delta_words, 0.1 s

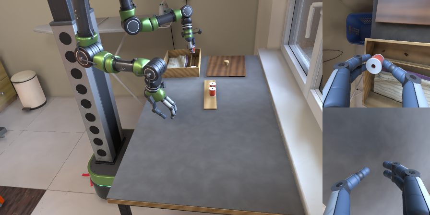R -42 667 941, 40 92 -7, 82 -39 -42, 30, tips 0 -24 145, 12 23 147, -12 23 147. L 134 644 1638, 19 93 30, -15 33 -93, 26, tips 0 23 145, 12 -20 146, -12 -21 146. Base. Camera 729, -6 55 83, 99 11 0

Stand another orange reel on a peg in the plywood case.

R right 0t500500500i500500500m500501500 L down 2 tipaway 0 close 15t500490497i500507498m500507498 B500500500
